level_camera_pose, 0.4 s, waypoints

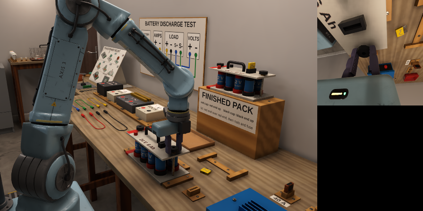R 57 363 757, 0 100 0, 86 0 50, 26. Camera 467, 0 29 96, 100 0 0
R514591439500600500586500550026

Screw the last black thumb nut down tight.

R515591436500600500595500468020
